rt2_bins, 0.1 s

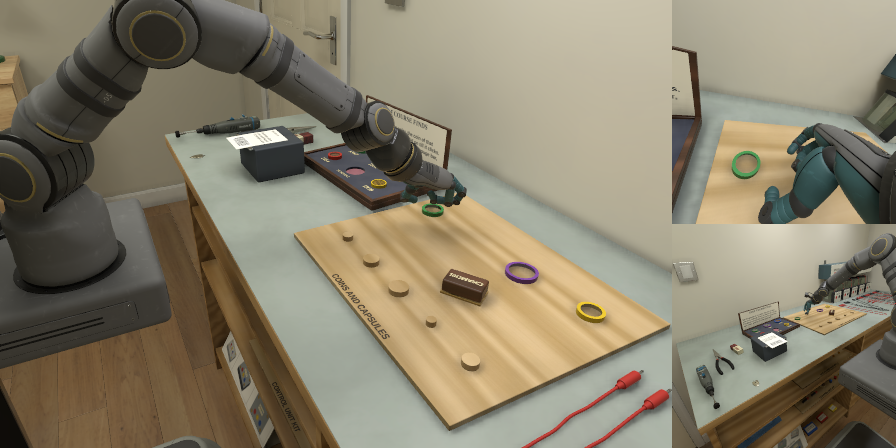R 631 -89 49, 25 34 -91, 82 -58 0, 31, tips 13 9 91, 13 69 91, 5 36 63. Base. Camera 145 -716 456, 37 78 -50, 90 -43 0

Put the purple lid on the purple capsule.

0 130 110 128 128 128 127 157 128 128 128 128 128 128 128 128 128 128 128 128
